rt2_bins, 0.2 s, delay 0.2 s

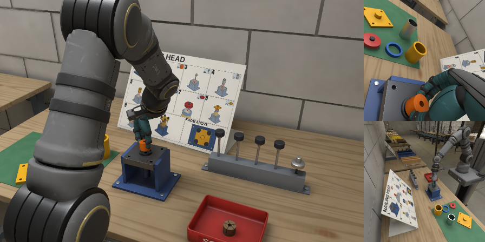R 491 115 132, -7 -9 -99, 61 78 -12, 21, tips 12 22 104, 20 56 105, 6 55 105. Base. Camera -177 -264 605, 82 33 -47, 38 -92 0

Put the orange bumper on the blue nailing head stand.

0 128 127 125 130 126 128 236 128 128 128 128 128 128 128 128 128 128 128 128
